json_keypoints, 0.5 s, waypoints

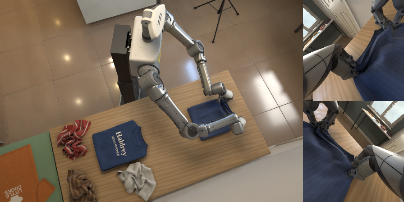R 736 -326 821, -2 -3 -100, 71 70 -3, 0, tips 17 38 134, 24 54 136, 7 56 136, -11 52 132. L 658 -142 821, -4 0 -100, -100 -8 4, 3, tips 16 -36 135, 28 -53 135, 6 -58 137, -11 -53 132. Base. Camera 142 -770 2459, -3 33 -94, 100 9 0
{"right": {"points": [738.4, -322.4, 940.7, 729.1, -332.9, 821.1, 743.5, -318.7, 820.4], "thumb": [16.5, 38.3, 134.3], "index": [24.4, 54.0, 135.7], "middle": [7.0, 55.6, 136.0], "ring": [-11.2, 52.1, 131.6]}, "left": {"points": [662.2, -141.9, 941.0, 646.0, -143.0, 821.5, 669.3, -141.1, 820.6], "thumb": [16.0, -35.7, 134.7], "index": [28.0, -52.7, 135.3], "middle": [6.1, -58.0, 136.5], "ring": [-11.4, -52.9, 132.2]}, "base": [0.0, 0.0, 0.000]}

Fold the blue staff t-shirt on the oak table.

{"right": {"points": [729.7, -329.0, 957.6, 726.4, -335.0, 837.4, 740.6, -320.9, 838.0], "thumb": [19.2, 61.4, 125.9], "index": [21.4, 40.5, 129.8], "middle": [6.1, 47.4, 132.0], "ring": [-11.2, 51.0, 131.1]}, "left": {"points": [649.9, -144.9, 956.3, 642.5, -143.9, 836.1, 662.5, -142.3, 836.6], "thumb": [18.8, -60.4, 125.9], "index": [22.0, -40.1, 130.0], "middle": [5.8, -49.2, 132.4], "ring": [-11.3, -51.1, 131.4]}, "base": [0.1, 0.0, 0.000]}
